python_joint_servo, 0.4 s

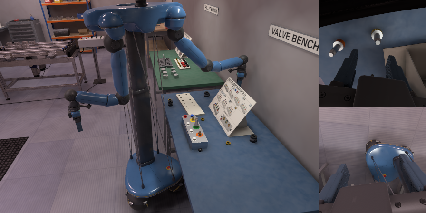R joints 97 -7 120 0 -113 0, 43 -513 153, 0 0 -100, -99 12 0, 94. L joints 77 38 60 0 -98 -30, 209 770 167, -1 0 -100, 73 -68 0, 53. Torso joints 845. Base. Camera 1294 -594 959, -75 41 -52, 50 87 -3
right.servo_j([1.692, -0.118, 2.095, -0.003, -1.978, -0.003])
right.gripper.move(0.094)
left.servo_j([1.340, 0.659, 1.046, -0.005, -1.711, -0.522])
left.gripper.move(0.053)
torso.move(0.845)
base.move(0.000, 0.000, 0.000)

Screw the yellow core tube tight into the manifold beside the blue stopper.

right.servo_j([1.691, -0.118, 2.095, -0.003, -1.978, -0.002])
left.servo_j([1.321, 0.645, 1.022, -0.007, -1.673, -0.506])
